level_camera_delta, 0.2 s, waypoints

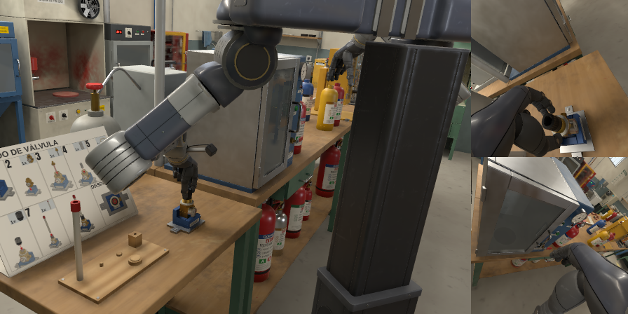R 366 142 1316, 0 100 0, -36 0 93, 96, tips 15 -12 123, 21 106 124, 4 106 125, -13 107 122, -28 104 102. L -109 481 1070, 0 100 0, -18 0 -98, 36, tips 16 -21 124, 24 -72 125, 6 -72 125, -10 -40 66, -21 -39 59. Base. Camera 596, 2 32 95, 100 -8 0

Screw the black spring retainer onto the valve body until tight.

R500500499500500500500 L499499500500455500501t500500500m500500500r500500500l500500499
